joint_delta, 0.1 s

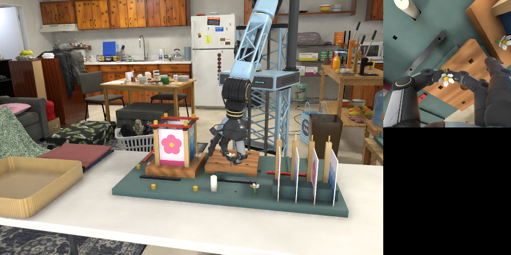R joints -44 58 -23 88 21 44 124, 701 333 83, -3 -12 -99, -33 -94 12, 1, tips 0 -16 157, 30 94 177, 0 8 160, -30 94 176. Torso joints 607. Base. Camera 1642 988 542, -71 -64 -27, -66 75 -3

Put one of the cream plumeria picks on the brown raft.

R498493498519499494499499t500504498i500500500m500493497r500500500
